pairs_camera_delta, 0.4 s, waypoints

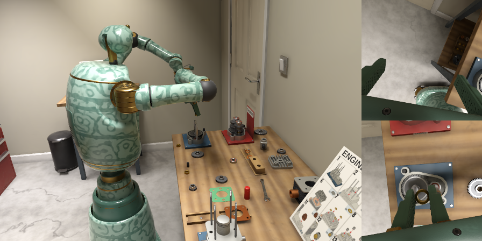R 88 -42 1509, 34 85 41, 23 34 -91, 22. L 37 -170 1755, 32 86 40, 23 34 -91, 110. Base. Camera 691, -6 -93 -37

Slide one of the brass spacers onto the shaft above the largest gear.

R: position x=-3 y=+12 z=+30 rotation rx=+0.4 ry=-5.4 rz=-2.1 grip=-22 | L: position x=+0 y=+0 z=+0 rotation rx=-0.8 ry=+0.2 rz=+0.2 | base forward=+0 left=+0 turn_left=+0.0
